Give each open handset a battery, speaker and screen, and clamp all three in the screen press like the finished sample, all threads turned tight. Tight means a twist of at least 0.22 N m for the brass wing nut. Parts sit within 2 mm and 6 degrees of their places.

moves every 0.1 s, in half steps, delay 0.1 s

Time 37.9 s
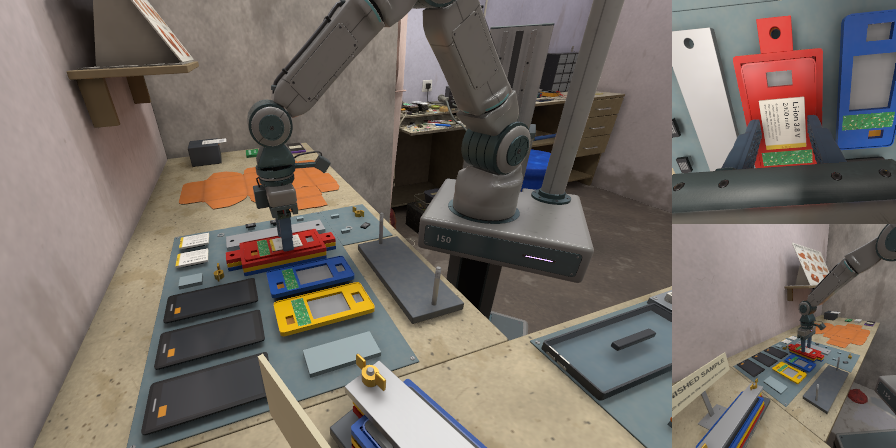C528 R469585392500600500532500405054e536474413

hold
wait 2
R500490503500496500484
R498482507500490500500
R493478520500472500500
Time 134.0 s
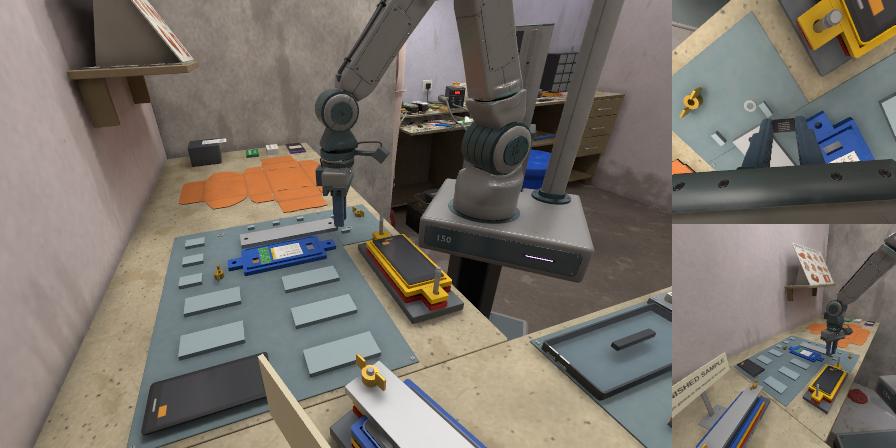C528 R494584407500600500491500400023e556462426

R434510447498442501500e441530487
R452516461498458501500
R472518479498474501500
R486516488
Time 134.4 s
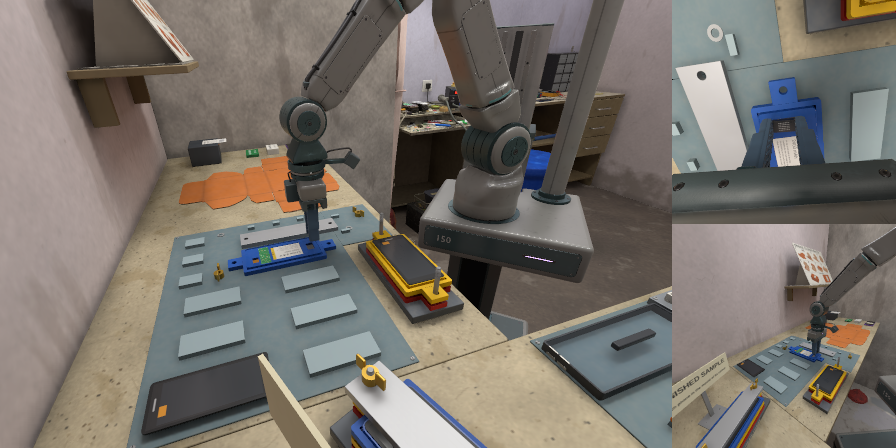C528 R482586397500600500529500404023e543468423

R496508495501496502500
hold
R501500502500500500500
hold
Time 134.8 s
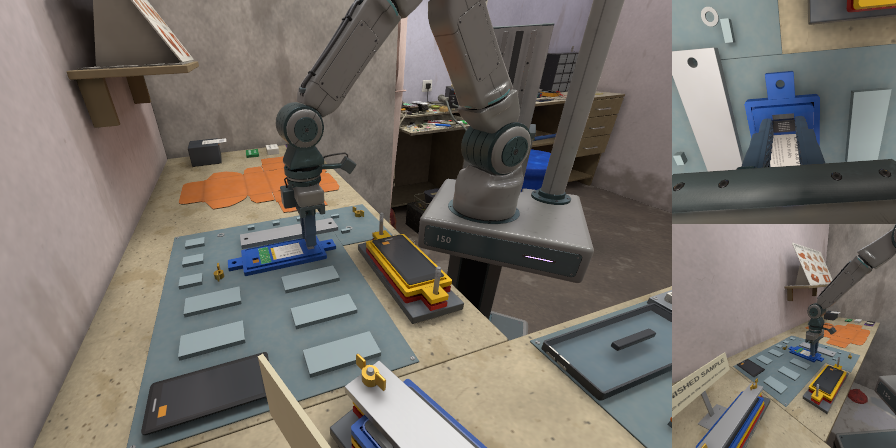C528 R481587396499600500532500405023e541469422

hold
R500508500
R500514500
R500516500
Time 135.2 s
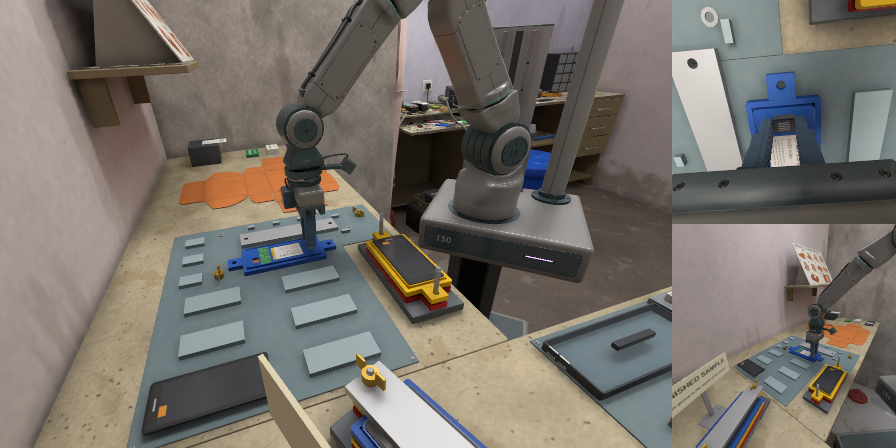C528 R481588396500600500532500405023e541470422

R500510500
hold
R500502500
hold
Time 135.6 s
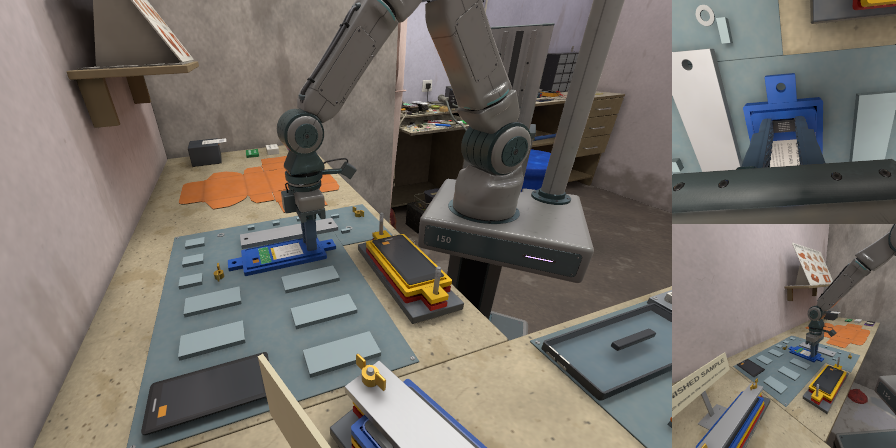C528 R481590396500600500532500405023e539470421

hold
R500500500500500500510
R500500500500500500507
hold
hold
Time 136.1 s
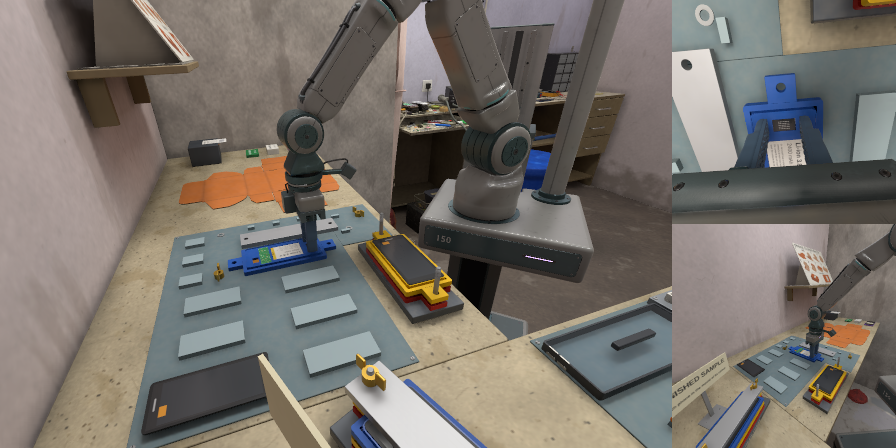C528 R481590396500600500532500405030e539470421

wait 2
R499490496
R496480488
R489472461
R482472431
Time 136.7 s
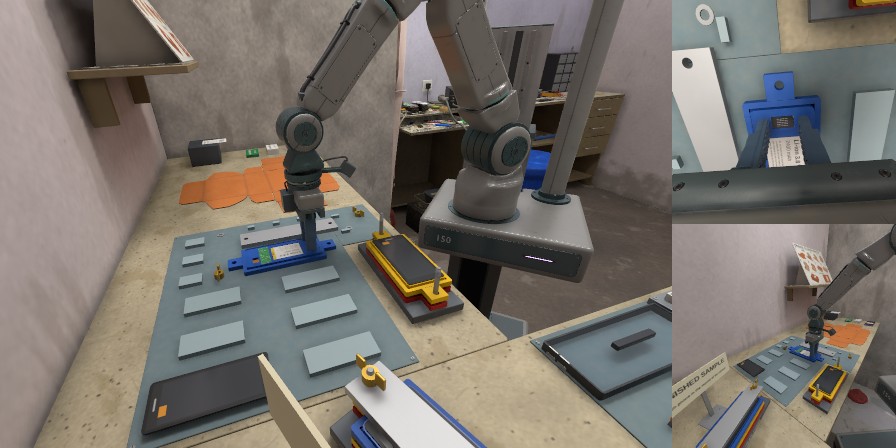C528 R480588395499600500532500405030e540470421

R471476397
R464480377
R461486365
R459490364
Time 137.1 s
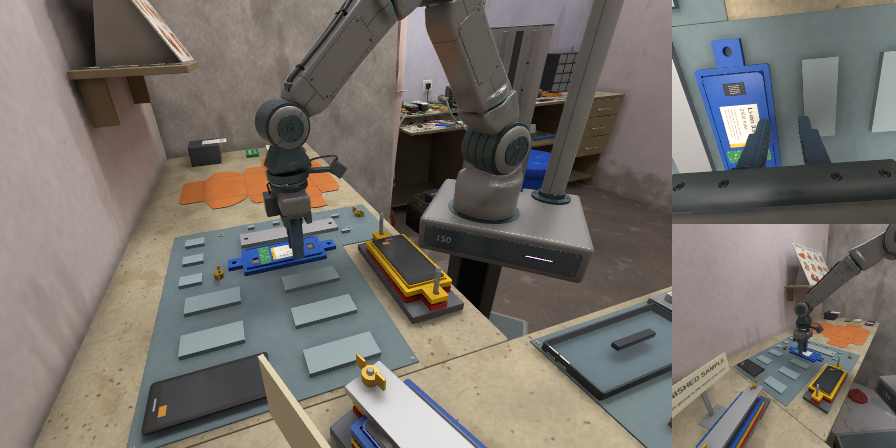C528 R475583377500600500532500405030e537474413

R461496362
R461498362
R461502362
R461504365
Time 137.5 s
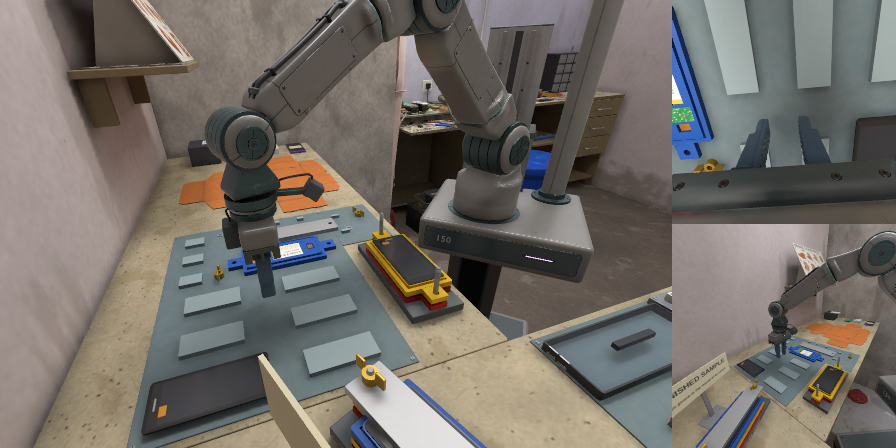C528 R467582349500600500532500405030e529486399

R464510377
R468512392
R473514416
R479516438
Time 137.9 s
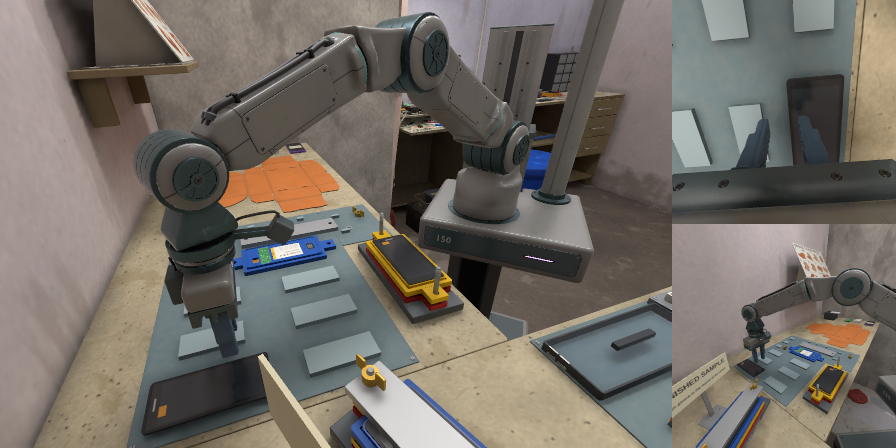C528 R460584324500600500532500405030e523506383

R488514464
R494512482
hold
hold
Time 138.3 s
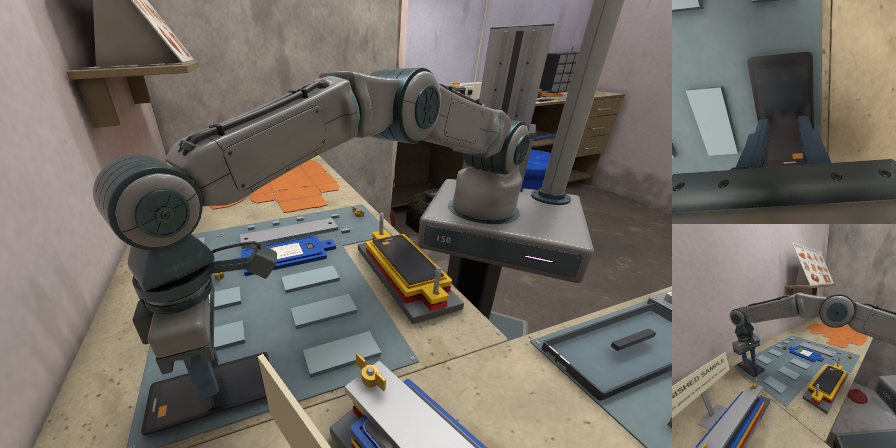C528 R457587315500600500532500405030e520520377

hold
hold
R499500498
R499500498500500500540
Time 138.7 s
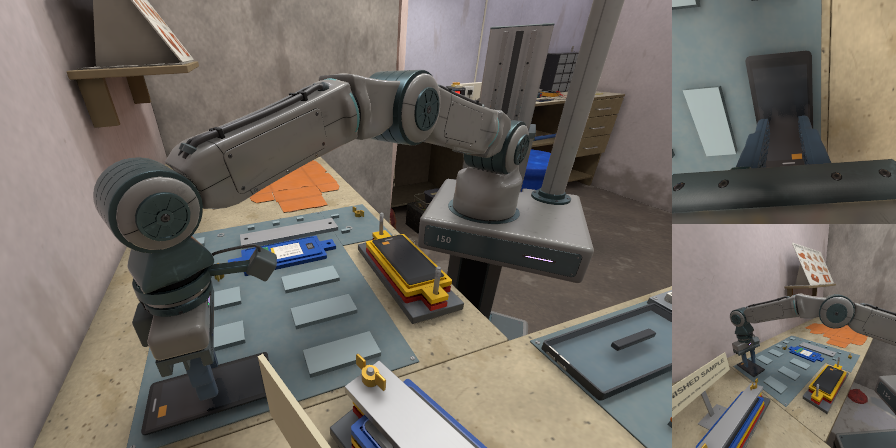C528 R457587315500600500532500405030e520520377

R500500500500500500540
R501500502500500500539
hold
hold
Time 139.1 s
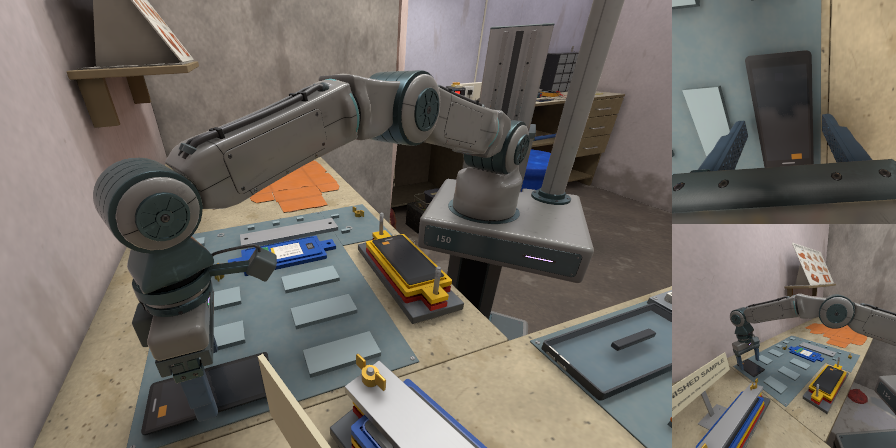C528 R457587315500600500532500405080e520520377

hold
R500506500
R499516498
R499522498
R499518498
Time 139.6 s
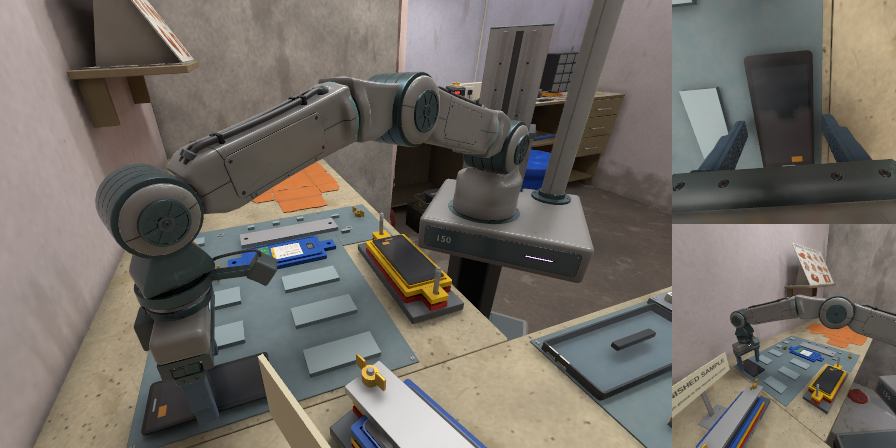C528 R457589315500600500532500405080e520520377

R500510500
hold
hold
hold
R501500502499500498480
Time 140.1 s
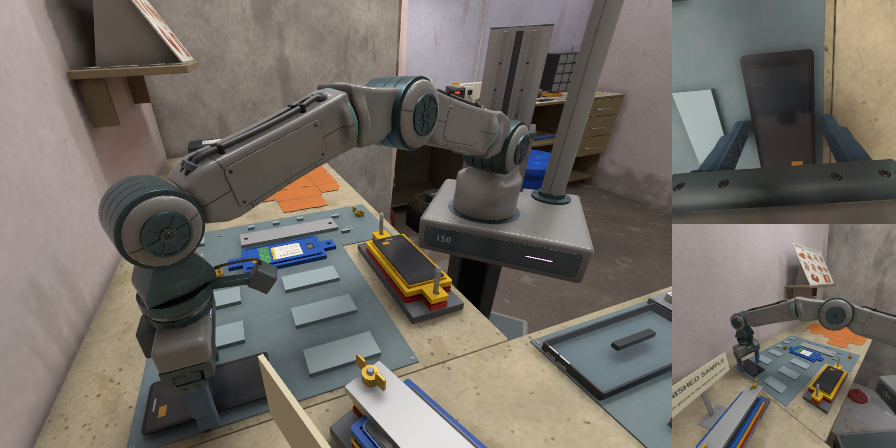C528 R457591315500600500532500405080e519522377

hold
R500500500
hold
hold
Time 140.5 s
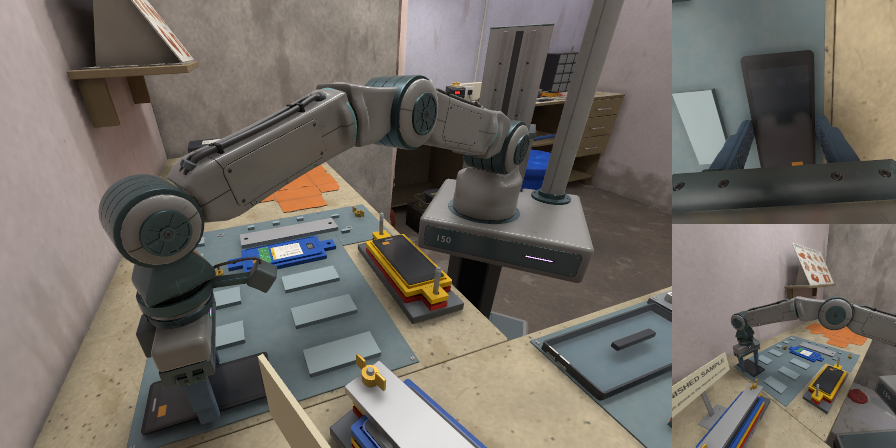C528 R457591315500600499532499405066e519521377

R500500500500500500493
R500500500500500500504
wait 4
R502490503
R503480510
R503470535
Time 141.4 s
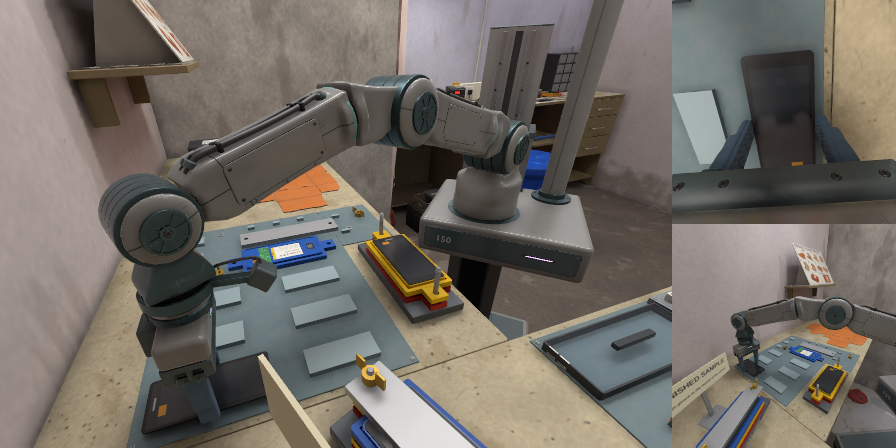C528 R457590315500600499532499405066e519521377

R507470564
R511470596e513390568
R515476618
R516482630
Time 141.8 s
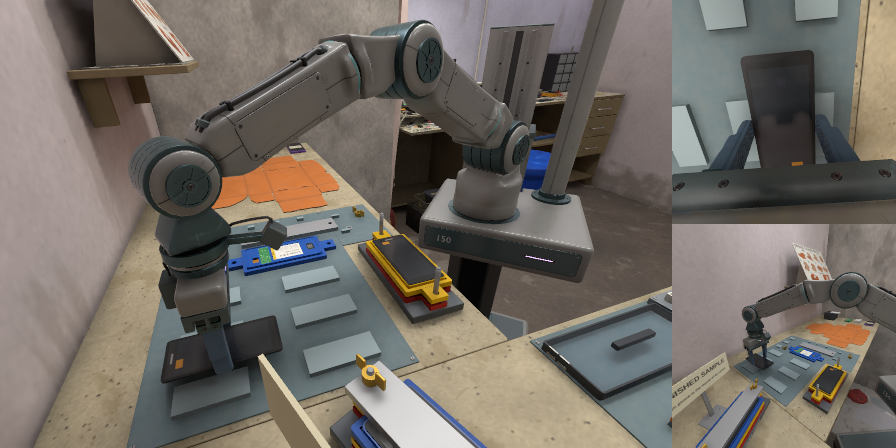C528 R459585329500600499532499405066e521505385

R517490631502500499500
R519494630
R516498630
R517500631
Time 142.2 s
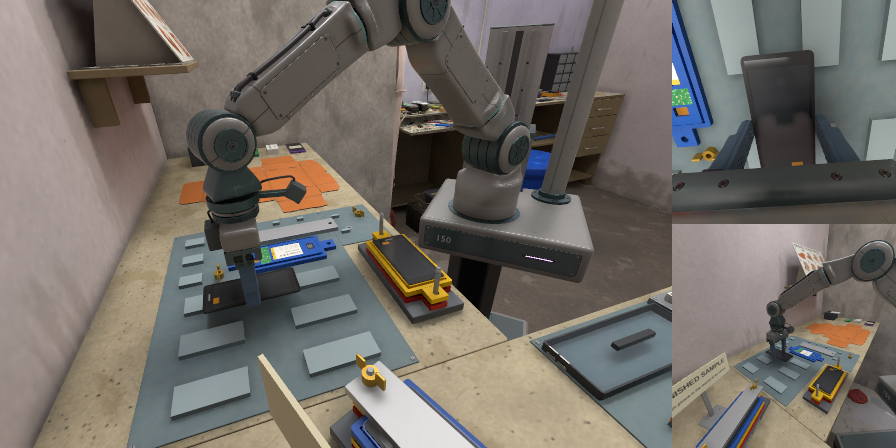C528 R462583356500600499532499405066e526487401

R517504629
R516508617
R512510601
R510514577
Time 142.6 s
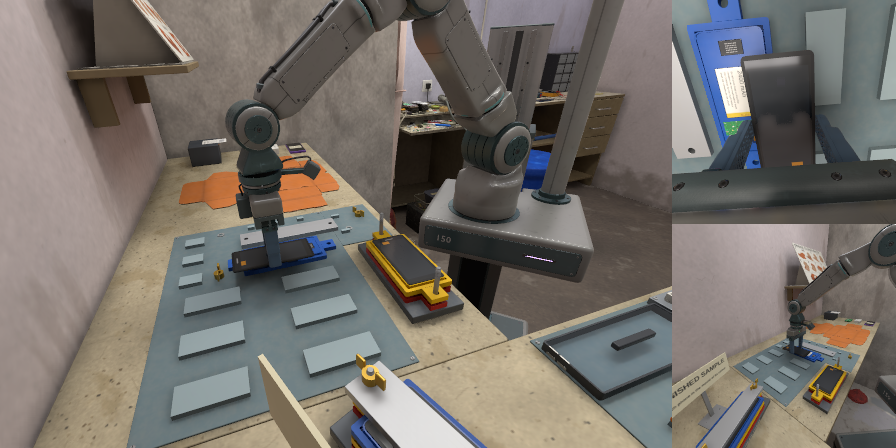C528 R466584380500600499532499405066e531478414

R507516557
R505516534
R500512517
R501508504
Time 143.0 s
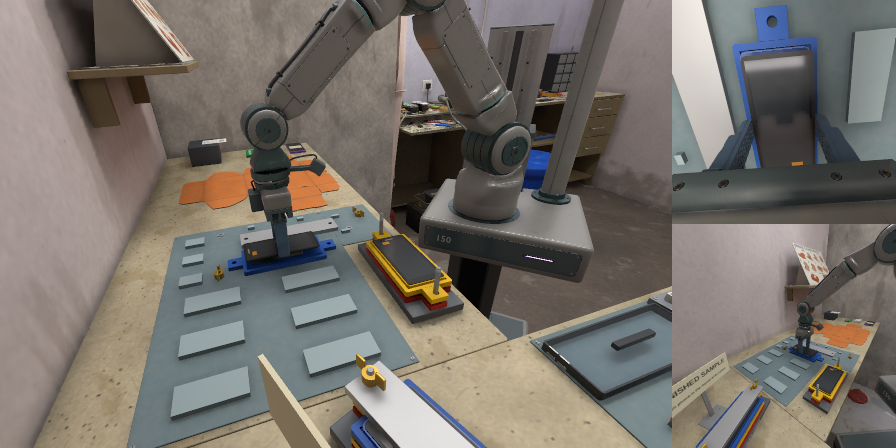C528 R467587391500600499532499405066e532476419

R500502500501500502500
R500500500
hold
hold
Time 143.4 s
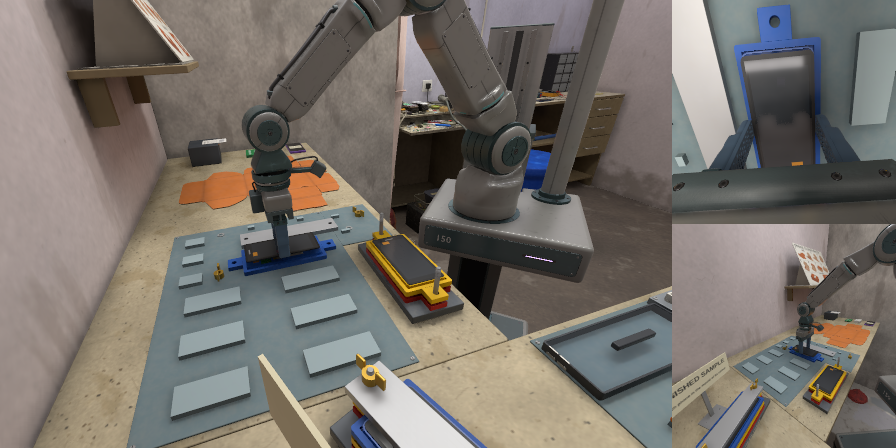C528 R467587391500600500532500405066e532476419

R500506500
R502512499499500498500
R502514499
R500508500
hold
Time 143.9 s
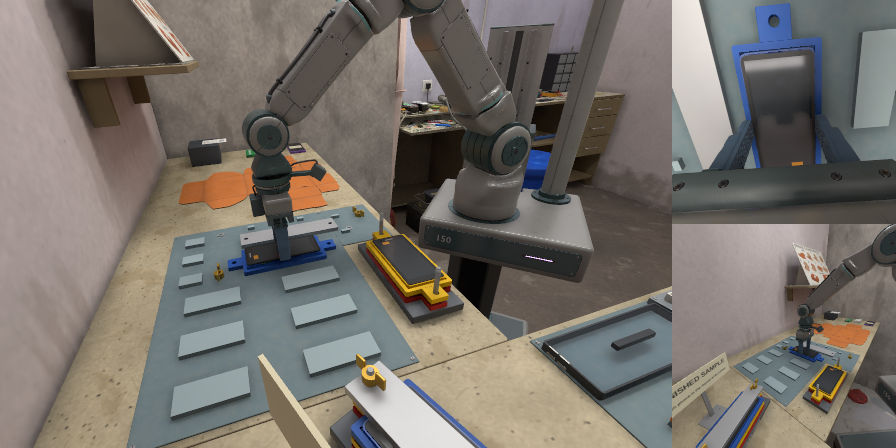C528 R467589391500600500532499405066e531476419

R500500500
hold
R500500500
hold
R500500500500500500531
hold
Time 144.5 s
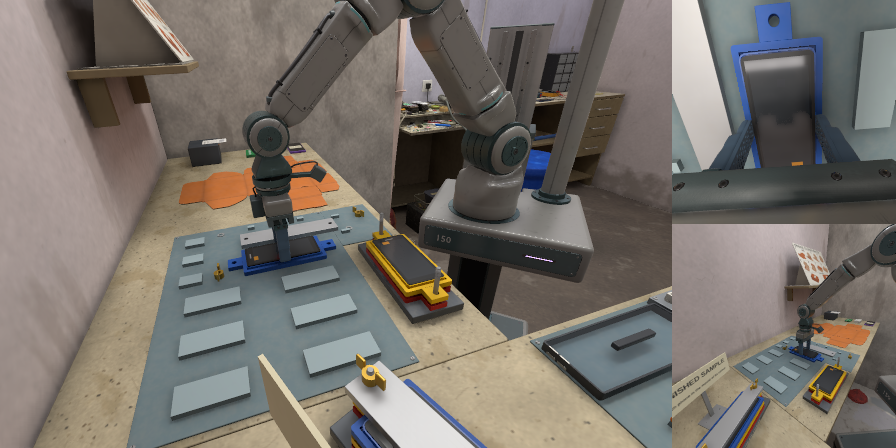C528 R467590391500600499532499405066e531477419

hold
hold
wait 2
R500494500
R501488502
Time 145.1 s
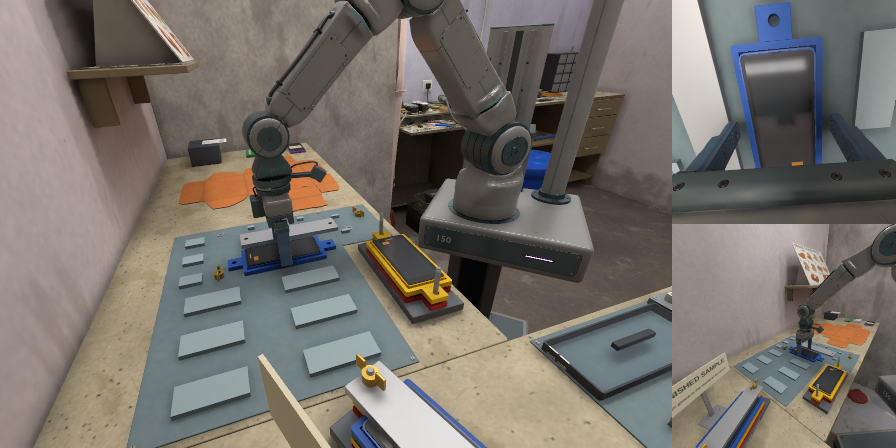C528 R467590391500600499532499405097e531477419

hold
R503496500
hold
hold
hold
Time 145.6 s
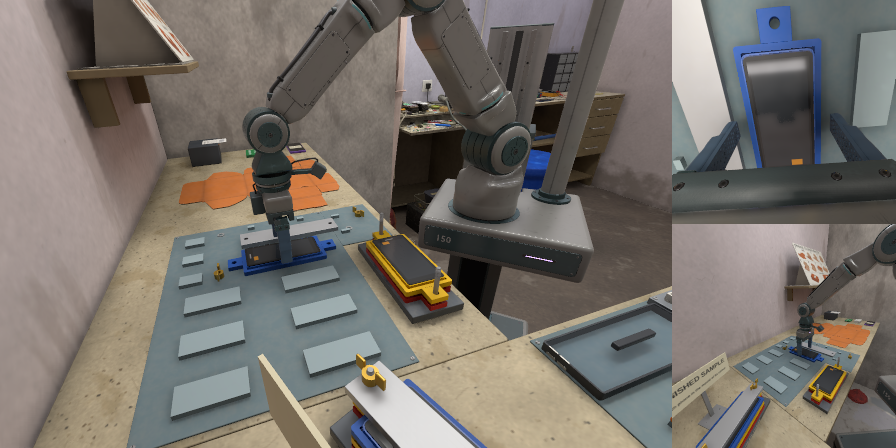C528 R467588391500600499532499405097e531476419

R500500500500500500460
R500500500500500500460
R500500500500500500460
R500500500500500500477
hold
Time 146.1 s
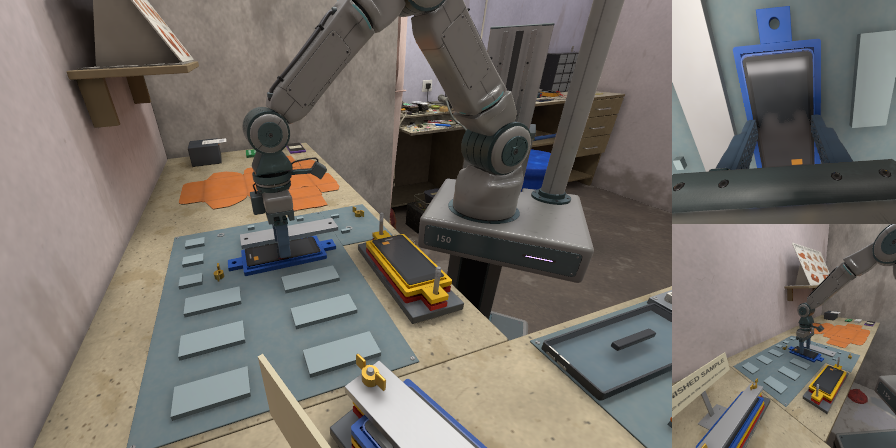C528 R467588391500600499532499405057e531476419

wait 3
R500504500
R500510500
R500510500
R500508500
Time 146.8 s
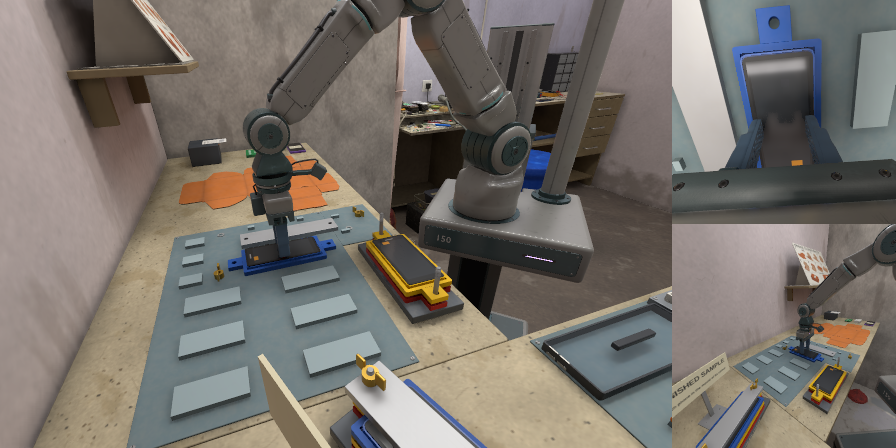C528 R467589391500600499532499405045e531476419

hold
R501504502
R503504500
R504504502
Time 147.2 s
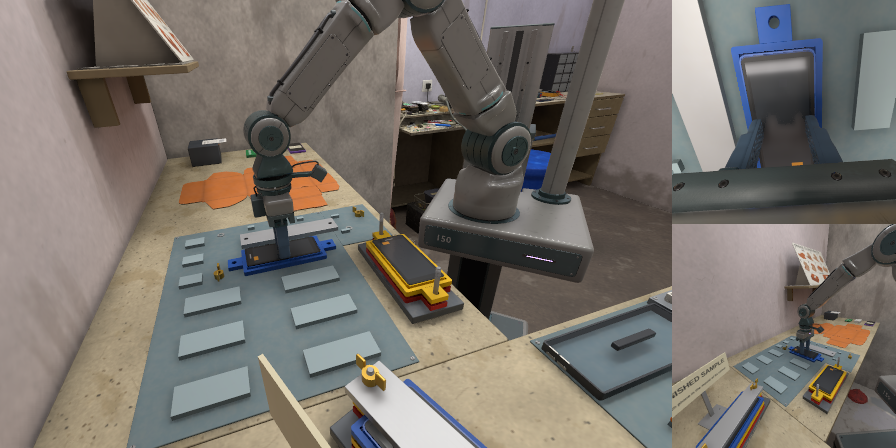C528 R467590391500600499532499405045e531476419

hold
hold
R500498500
R500492500
R499488498
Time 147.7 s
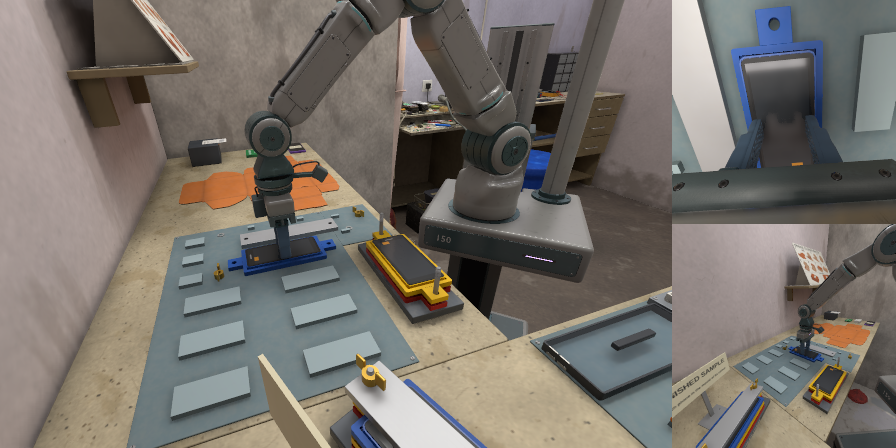C528 R468590391500600499532499405045e531476419

R497486500
R497492500
hold
hold
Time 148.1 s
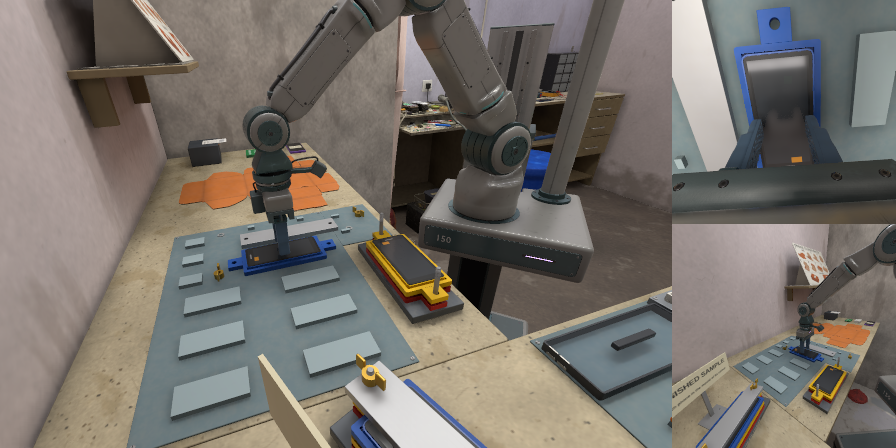C528 R467588391500600499532499405045e532476419

R500500500500500500540
R500500500500500500540
R500500500500500500537
hold
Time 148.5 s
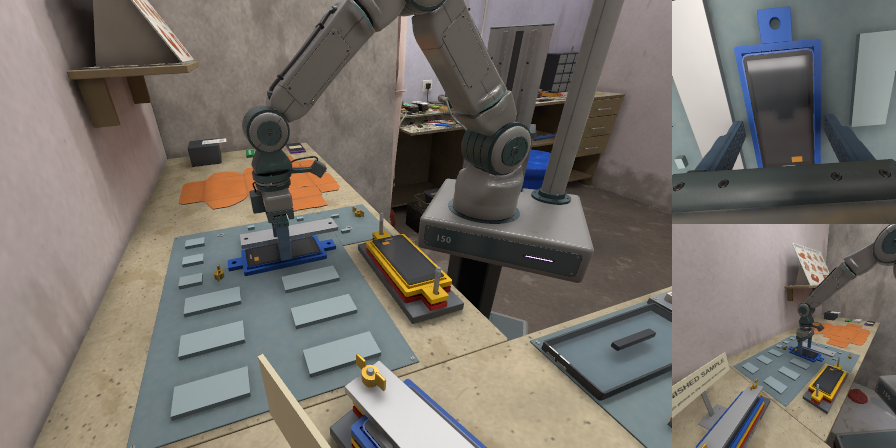C528 R467588391500600499532499405085e532476419

hold
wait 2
R500508500
R502516499
R502522499
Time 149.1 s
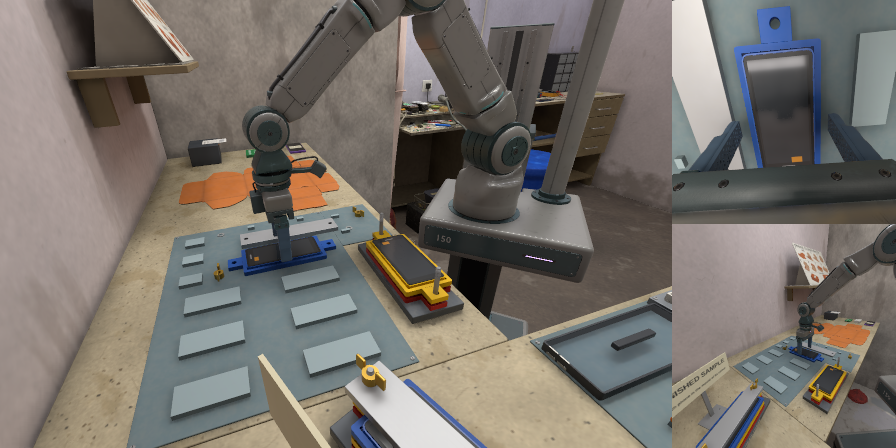C528 R467588391500600499532499405092e532476419

R500520500
R500516500
R500512500
hold
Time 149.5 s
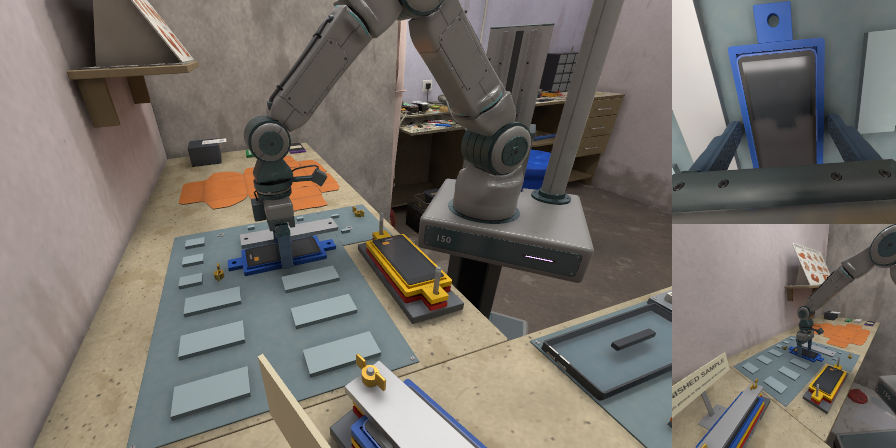C528 R467592391500600499532499405092e530477418

hold
hold
R500500500501500502472
hold
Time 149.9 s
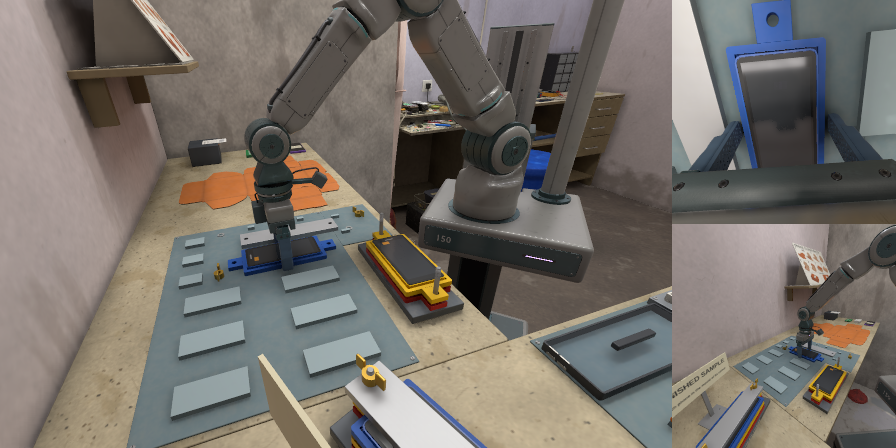C528 R467593391500600499532499405092e529478418

hold
hold
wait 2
R500488500
R504474499500502500500
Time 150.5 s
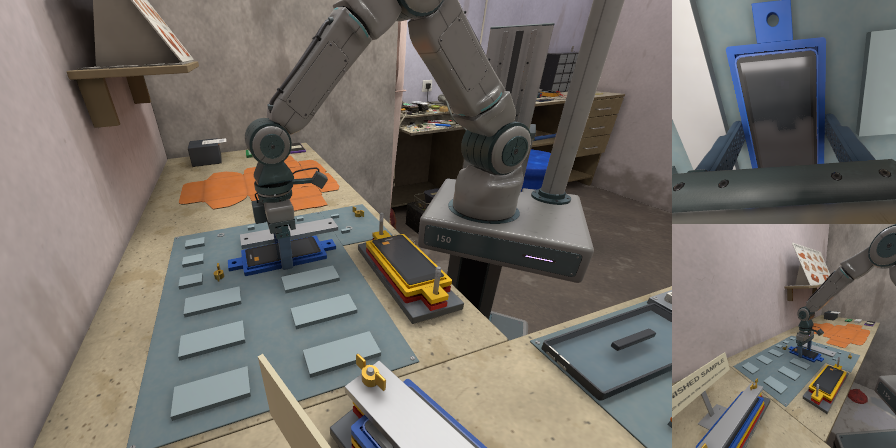C528 R467593391500600500532500405084e530478418

R520450493500514500500
R541430488500532500500
R572422477500556500500e578450505
R600426471500576500500e596448506
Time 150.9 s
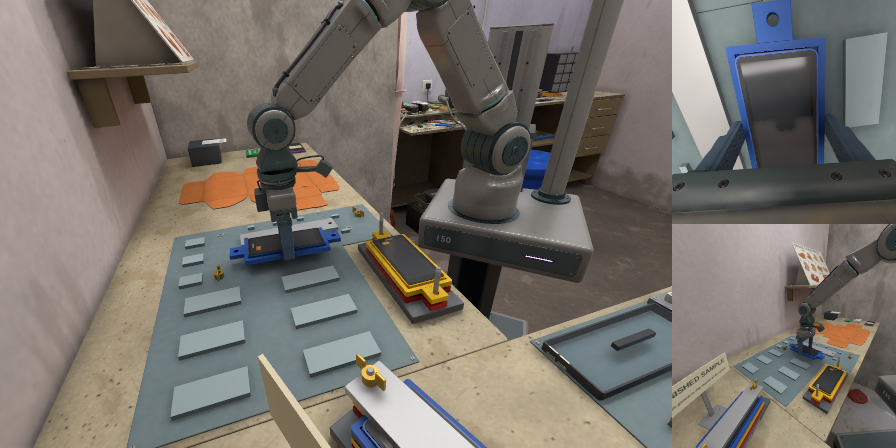C528 R471584390500600500522500402084e536473418

R620438464502588499500
R628450461500594497500
R629462460499598498500
R628472461499600498500
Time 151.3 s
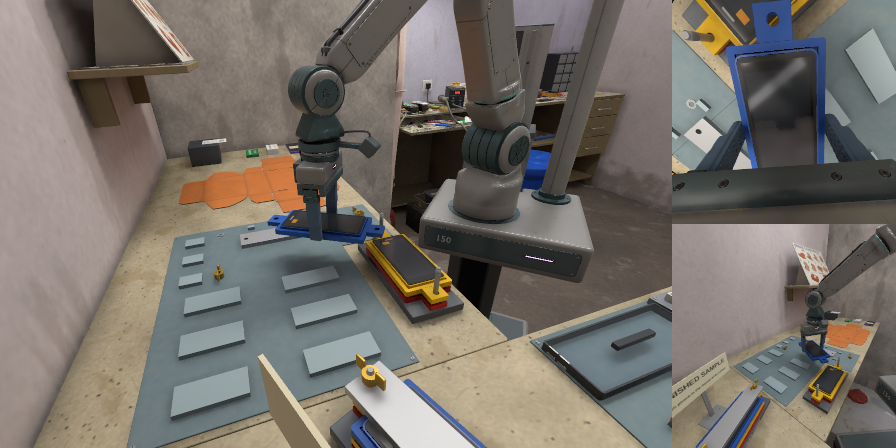C528 R493572383500600500465500406084e556463419

R620482464500592500500
R605490467500580500500
R581500475500564500500
R559506482499548498500
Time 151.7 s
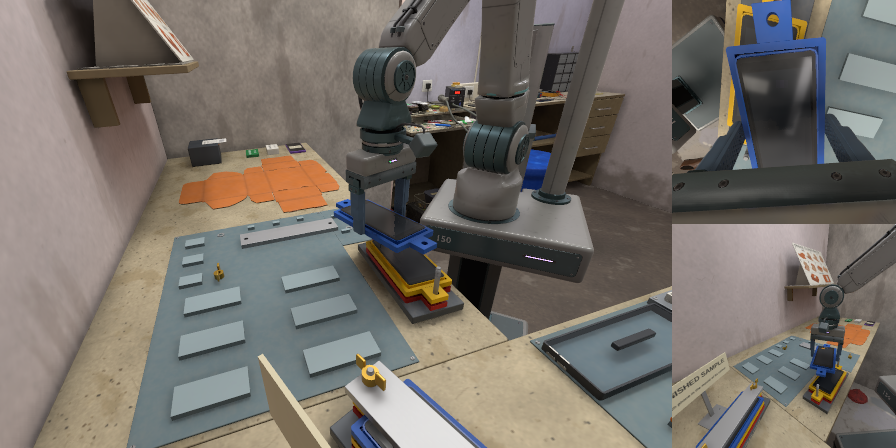C528 R517568376500600500416499446084e572459424

R535512490499530498500
R518512494499514498500
hold
hold
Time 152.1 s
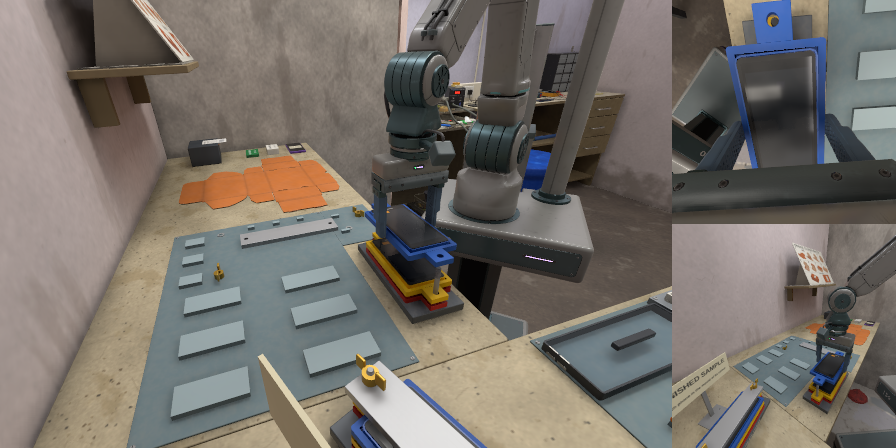C528 R526570373500600499405500467084e574458424

hold
R500506500501502502500
R500518500
R500532500
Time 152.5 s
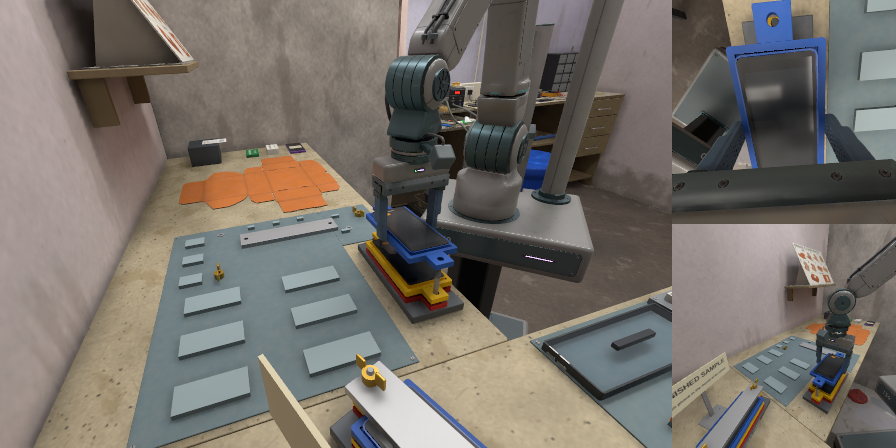C528 R526571373500600499405500468084e574458424

R498538501
R500542500
R500540500
R500530500
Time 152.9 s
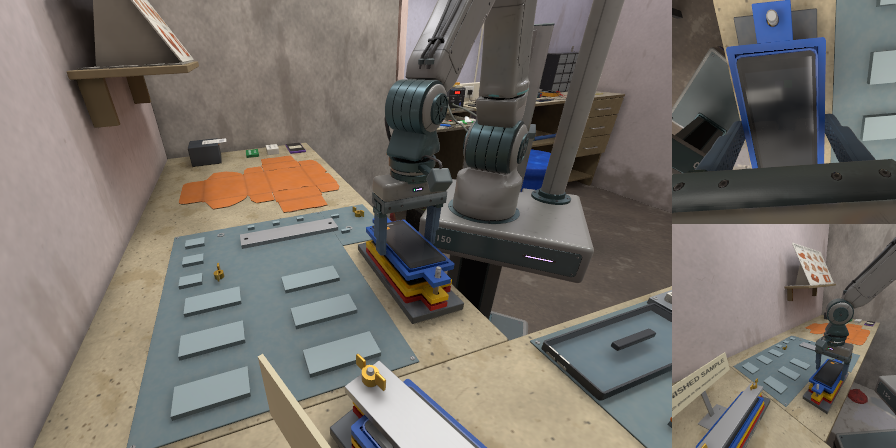C528 R526579373500600500405500468084e571459420

R500514500
R500504500
hold
hold
